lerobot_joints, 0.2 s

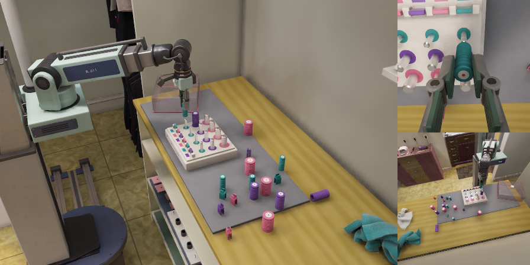R joints 28 101 33 33 0 -101 -28, 509 -240 1027, 0 0 -100, -1 100 0, 20. Torso joints 668. Base. Camera 71 -1564 1854, 29 77 -57, 93 -37 -3
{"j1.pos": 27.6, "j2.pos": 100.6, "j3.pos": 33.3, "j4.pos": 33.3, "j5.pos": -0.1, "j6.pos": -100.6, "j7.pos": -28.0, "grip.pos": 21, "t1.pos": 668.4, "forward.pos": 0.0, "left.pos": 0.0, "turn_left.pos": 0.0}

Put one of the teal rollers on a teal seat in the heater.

{"j1.pos": 27.6, "j2.pos": 98.7, "j3.pos": 31.8, "j4.pos": 31.8, "j5.pos": -0.1, "j6.pos": -98.7, "j7.pos": -27.9, "grip.pos": 13, "t1.pos": 668.4, "forward.pos": 0.0, "left.pos": -0.1, "turn_left.pos": 0.0}
